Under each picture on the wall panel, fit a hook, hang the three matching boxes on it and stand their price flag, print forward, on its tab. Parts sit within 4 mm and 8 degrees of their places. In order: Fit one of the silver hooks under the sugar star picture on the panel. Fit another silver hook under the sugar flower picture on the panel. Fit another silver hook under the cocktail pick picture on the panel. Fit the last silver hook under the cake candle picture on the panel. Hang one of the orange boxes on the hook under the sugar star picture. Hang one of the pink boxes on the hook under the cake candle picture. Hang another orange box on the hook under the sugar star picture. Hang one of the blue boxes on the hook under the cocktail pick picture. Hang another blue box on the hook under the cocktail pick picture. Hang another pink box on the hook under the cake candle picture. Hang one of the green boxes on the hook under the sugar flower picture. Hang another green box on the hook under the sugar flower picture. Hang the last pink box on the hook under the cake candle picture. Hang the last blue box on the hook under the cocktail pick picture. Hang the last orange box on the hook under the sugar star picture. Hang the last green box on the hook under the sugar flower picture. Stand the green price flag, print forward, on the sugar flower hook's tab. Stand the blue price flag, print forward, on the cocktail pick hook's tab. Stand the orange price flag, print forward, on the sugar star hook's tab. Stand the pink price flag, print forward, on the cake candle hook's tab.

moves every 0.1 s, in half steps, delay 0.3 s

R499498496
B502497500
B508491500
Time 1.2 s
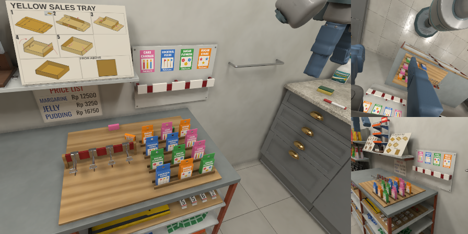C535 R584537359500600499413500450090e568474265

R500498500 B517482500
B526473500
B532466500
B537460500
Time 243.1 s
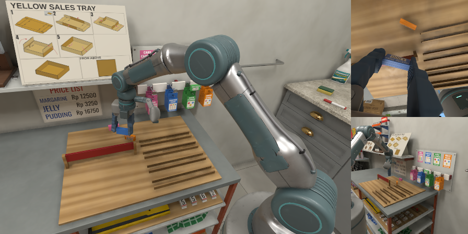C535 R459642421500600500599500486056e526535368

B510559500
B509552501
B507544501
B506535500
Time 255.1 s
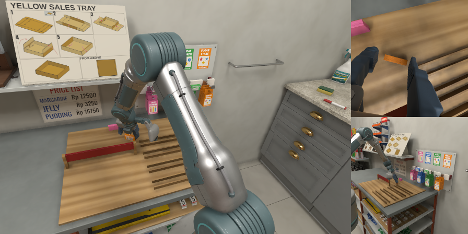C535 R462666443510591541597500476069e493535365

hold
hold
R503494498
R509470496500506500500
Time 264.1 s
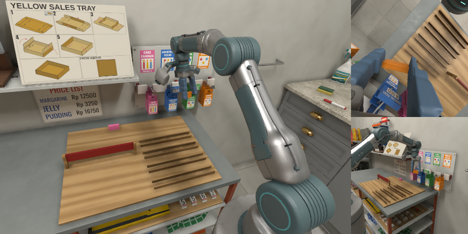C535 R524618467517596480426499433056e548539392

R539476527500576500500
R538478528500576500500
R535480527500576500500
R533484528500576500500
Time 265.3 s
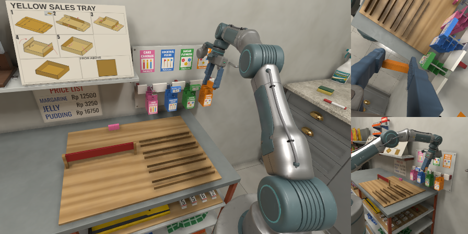C535 R549606487477596484446501584056e572544402

R529498529502576499500
R532498529500578500500
R532496529500578500500
R532498527502576499500
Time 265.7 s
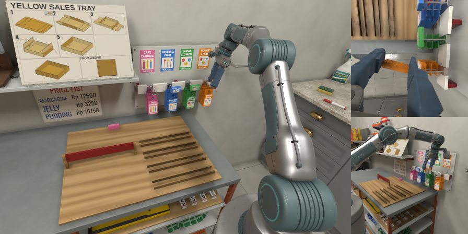C535 R556606493472596500501501600056e576539398

R534498525502576499500
R534498525502576499500
R534506525500574500500
R530514523500568500500
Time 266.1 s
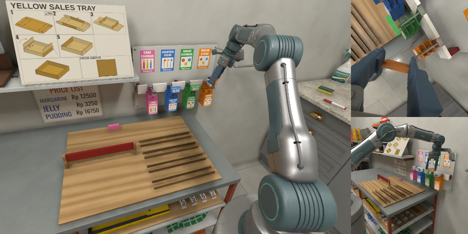C535 R563606500477596515556501583056e578535395

R519522514502542499500
R507524503502516499500
R501514497
hold
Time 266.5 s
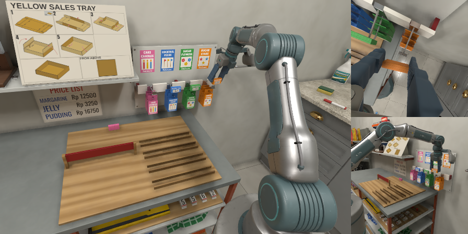C535 R570608506488596525591501541056e578535395

hold
hold
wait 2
R497496495
hold
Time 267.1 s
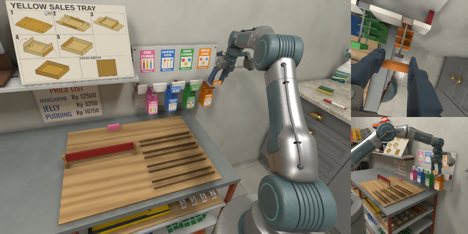C535 R571612507490596526594500534056e578535395

R497496495
hold
hold
hold
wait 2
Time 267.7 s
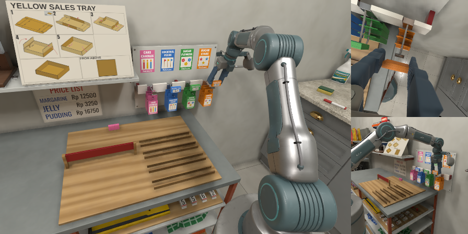C535 R571612507490596526594500534056e578535395

R496500505
R492500513498500501500
R488502518
R490502517
R494504509
R498508501
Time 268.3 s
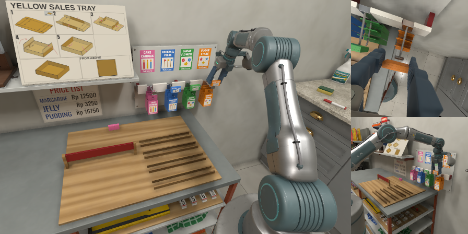C535 R570612509490596526594501534056e578538397

R498508497
R498508497
hold
R501500497
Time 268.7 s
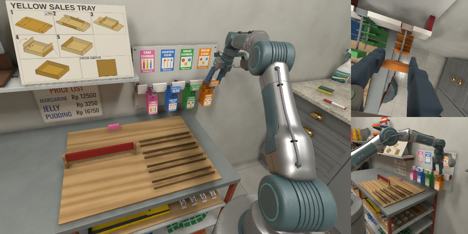C535 R569614512490596525594501534056e577541400

hold
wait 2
R499504496
R498512497500500500510
R498510497
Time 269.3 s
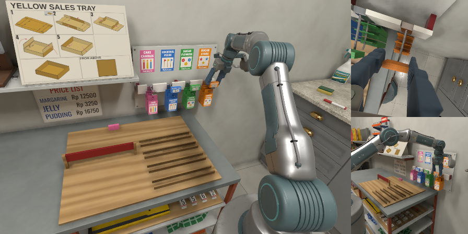C535 R569616512490596525594501534056e577542400

hold
hold
R499492496
R503468493500496500500
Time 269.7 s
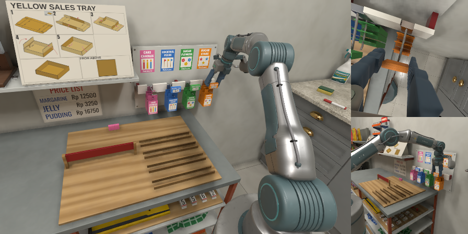C535 R568618512490596525594501534063e577542400

R502442489502488499504
R492440467503464501500
R478456442504436502500
R473466431504424502500
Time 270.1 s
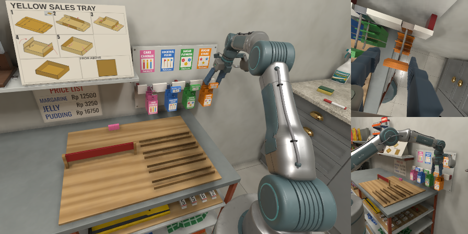C535 R569616511489596525593501535066e577541400

R470470431502422503500
R470472431503422505500
R472472430502422506500
R474474429501422504500
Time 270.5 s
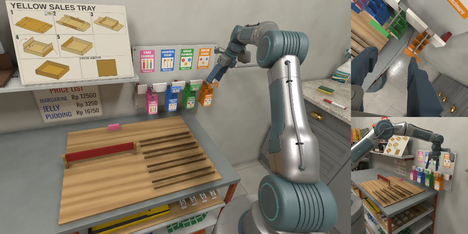C535 R564605500477595520567500574070e579532393

R470480431501420504500
R469488432499420506500
R470494434499422506500
R471500435497422507500
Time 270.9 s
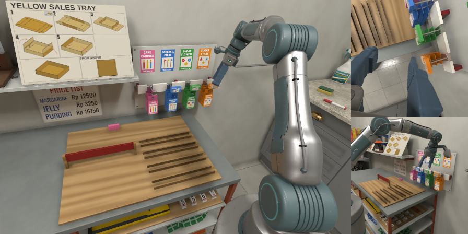C535 R558600485467594504514500599070e579527388

R469504436496422505500
R466512439495422503500
R467518440495422503500
R467526443495422503500
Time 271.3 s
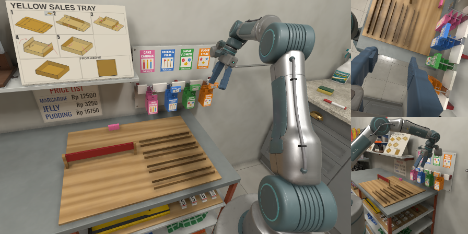C535 R552599472466593483456500590070e577527388

R468530445495422503500
R467534447495422503500
R467536450494422502500
R467538450494422499500
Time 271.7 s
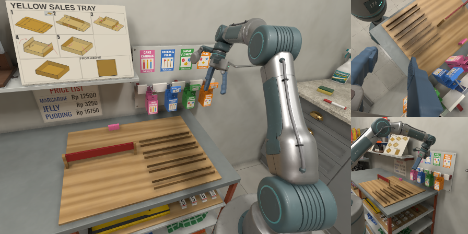C535 R545604460480591464413501550070e571529389

R466538453494422499500
R466536453494422499500
R467536457494422499500
R463536462496424498500
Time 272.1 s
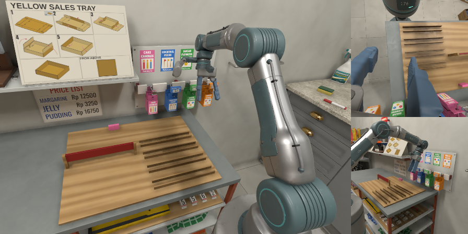C535 R537613450504589455400501493070e560531389

R459536467496424498500
R455536472498422497500
R452536479498422497500
R447534485498424497500
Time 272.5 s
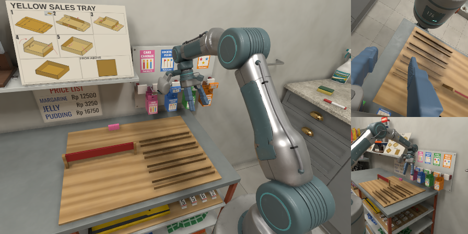C535 R530621441530587461421500439070e549531385

R442534493499424496500
R435534500499422496500
R429534509499422496500
R420534520501424494500
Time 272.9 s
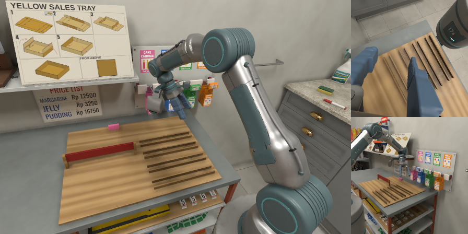C535 R518629438549585484469500405070e537531379

R411532529502424496500
R405530535502422496500
R402530541503422498500
R399530544504422499500
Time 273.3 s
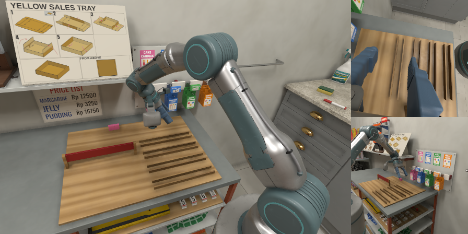C535 R502637441554583515527500404070e526534373

R396530543506422498500
R395528541506422498500
R395530541506422501500
R394528542506422501500
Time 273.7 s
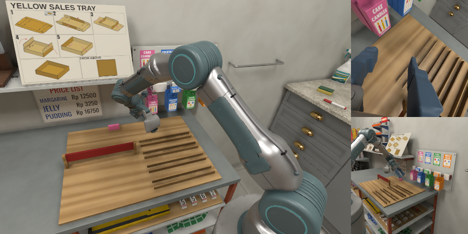C535 R480645450539581544576499435070e517539370

R394528540507422503500
R398528535507426503500
R409524532505432504500
R433516526503448505500
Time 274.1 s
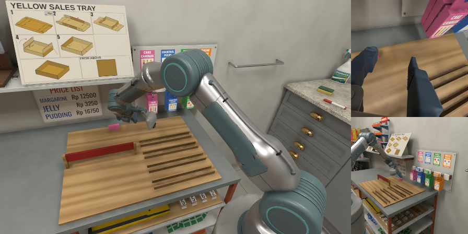C535 R459651458513579560598499481070e512545370

R461508517503468505500
R484500508502486503500
hold
hold
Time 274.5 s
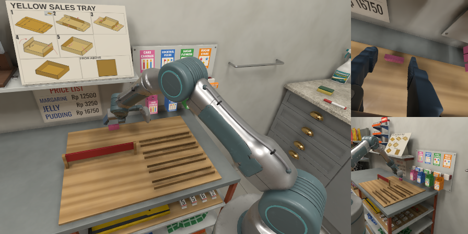C535 R438658465480577560595499532070e511551374

hold
hold
hold
hold
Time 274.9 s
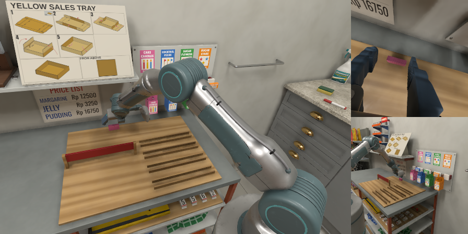C535 R437658465477577560593500536070e511552375

R504498499
R506498501
R508498502
hold
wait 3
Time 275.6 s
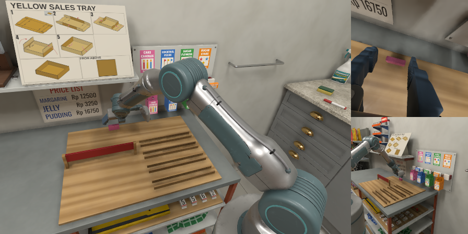C535 R437658466477577560593500536070e511552376

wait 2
R497520502
R492542506
R489546505
R491532504
R497518499
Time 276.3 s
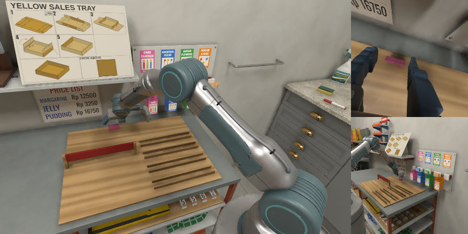C535 R437659466477577560593500536070e510554376

R502508499500498500483
R502500499
hold
hold
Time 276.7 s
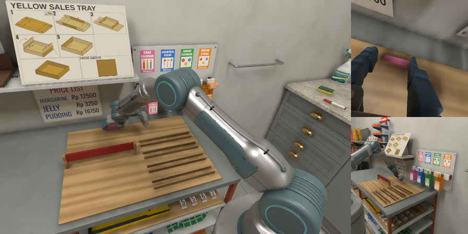C535 R435668467477577560593500535070e508561378

R503492498501502502500
R512468492501508502500
R522446483500520500500
R543442464500544500500
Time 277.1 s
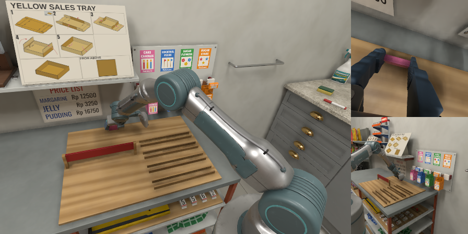C535 R434668467477577560593500536055e508561378

R563456443497566499500
R572462435499576498500
R576464434499578498500
R576464434500578500500
